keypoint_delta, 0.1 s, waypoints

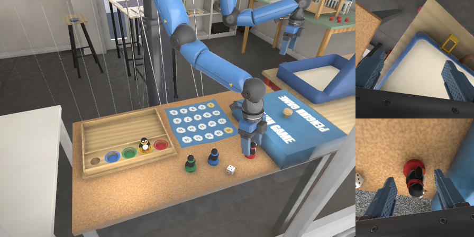R 264 607 576, 14 98 -14, 73 0 69, 62. L 564 485 1145, 0 100 0, 70 0 71, 94. Base. Camera 655, 0 64 77, 100 0 0

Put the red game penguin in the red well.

R501510499501500498501500498 L500500500 B500501500
